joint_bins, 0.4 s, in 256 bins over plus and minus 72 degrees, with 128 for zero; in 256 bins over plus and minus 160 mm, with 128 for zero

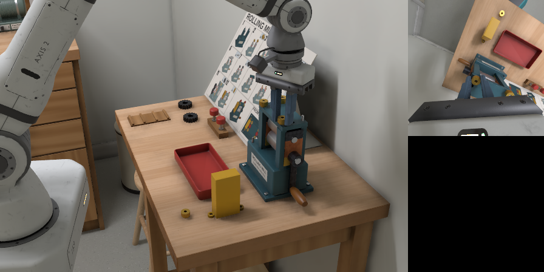R joints -15 28 92 0 60 148, 604 141 1057, 0 0 -100, -73 68 0, 21. Torso joints 528. Base. Camera 396 -794 1551, 4 87 -49, 100 -6 -3

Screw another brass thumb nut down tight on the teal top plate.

128 128 128 128 128 37 77 128 128 128 128
